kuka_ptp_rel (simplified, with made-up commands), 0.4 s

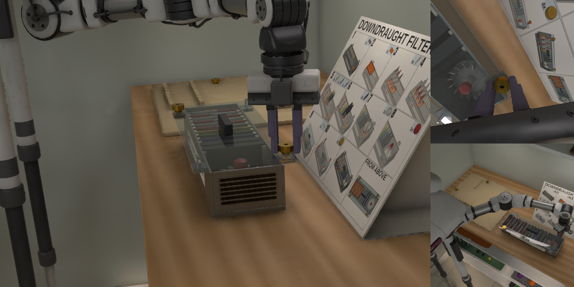R joints 30 95 94 48 84 90 -148, 639 -559 900, 0 -1 -100, 94 -35 0, 24. Torso joints 603. Base. Camera 394 -1544 1232, 12 94 -30, 99 -15 -6

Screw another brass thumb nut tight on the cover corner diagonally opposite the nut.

PTP_REL {A1 0.42, A2 -0.34, A3 -0.60, A4 -0.71, A5 0.81, A6 0.57, A7 49.19}
GRIP(0.0)
